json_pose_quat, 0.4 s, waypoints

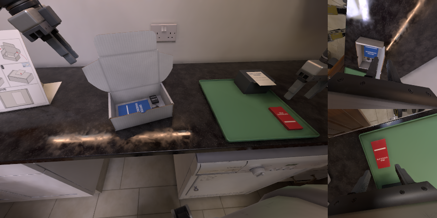R 319 -582 109, 0 0 -100, 20 98 0, 70. L 558 153 231, 2 -32 -95, 100 4 0, 25. Base. Head -15 46. Camera 118 -21 390, 67 -18 -72, -26 -96 0
{"right": {"position": [0.319, -0.582, 0.109], "rotation": [0.001, 0.102, 0.995, -0.001], "gripper": 0.070}, "left": {"position": [0.558, 0.153, 0.231], "rotation": [0.120, 0.682, 0.713, -0.112], "gripper": 0.025}, "base": [0.000, 0.000, 0.000], "head": [-0.267, 0.801]}

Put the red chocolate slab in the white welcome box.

{"right": {"position": [0.295, -0.574, 0.019], "rotation": [-0.001, 0.102, 0.995, -0.006]}, "head": [-0.265, 0.800]}
